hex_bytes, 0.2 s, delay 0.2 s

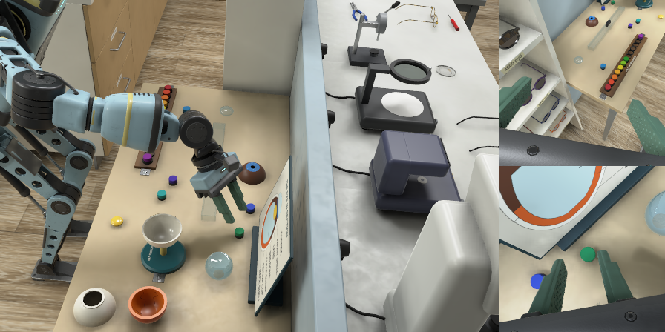R 31 860 797, 46 83 -31, -57 1 -82, 36. L -213 580 1514, 46 58 -67, -89 27 -37, 110. Base. Camera 1781, 5 67 74, 100 -7 0

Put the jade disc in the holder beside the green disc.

800800800800800800AB2800800800800800800000800800800
